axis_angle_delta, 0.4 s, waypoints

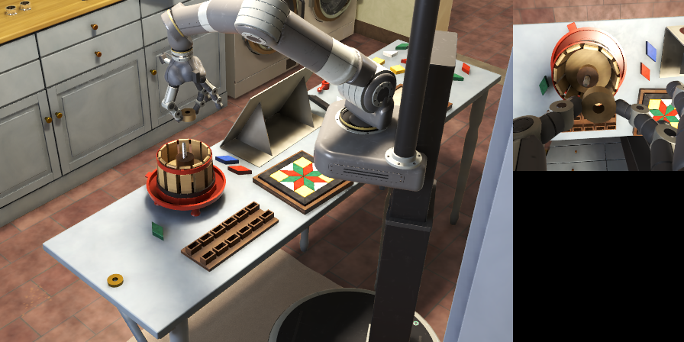R 570 -39 1080, -2 -2 -100, -55 -84 3, 38, tips 0 -32 175, 30 95 176, 0 30 177, -30 95 177. Base. Camera -70 1643 2147, 20 -79 -58, -97 -25 1

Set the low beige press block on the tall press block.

position: 1.0 2.1 -6.4; rotation: 0.05 -0.19 0.98 2.5; gripper: 2.3; thumb: 0.0 1.5 -0.5; index: 0.0 0.0 0.0; middle: 0.0 -2.4 -0.8; ring: 0.0 0.0 0.0
base: 0.0 0.0 0.0
